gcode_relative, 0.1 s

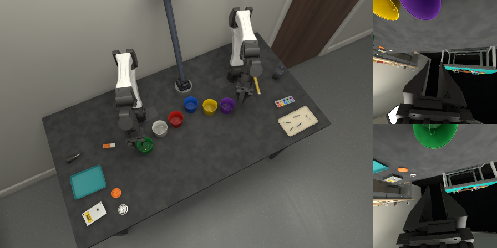R 276 -361 963, 67 -12 -73, 15 99 -2, 26. L 281 181 969, 56 -46 -70, 62 78 -1, 26. Camera 704 -323 2033, -37 18 -91, 44 90 0

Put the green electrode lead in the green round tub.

T1 G91 G1 X0.8 Y-0.4 Z1.1 A-0.1 B-0.1 C0.7 S25.7
